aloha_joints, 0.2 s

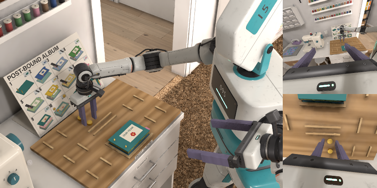R joints 57 32 -42 60 -128 99 -111, 579 -345 49, 0 0 -100, 83 56 0, 45. L joints 26 64 51 141 -60 90 15, 297 230 481, 66 -66 -37, -72 -69 -6, 128. Torso joints 364. Base. Camera 609 899 1279, -15 -73 -66, -98 21 -1
[0.456, 1.115, 0.886, 2.453, -1.049, 1.569, 0.270, 1.00, 1.001, 0.565, -0.732, 1.046, -2.237, 1.719, -1.945, 0.36, 0.364, 0.000, 0.000, 0.000]

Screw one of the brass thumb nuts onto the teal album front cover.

[0.456, 1.114, 0.886, 2.453, -1.049, 1.570, 0.269, 1.00, 0.989, 0.562, -0.738, 1.034, -2.239, 1.695, -1.950, 0.36, 0.364, 0.000, 0.000, 0.000]
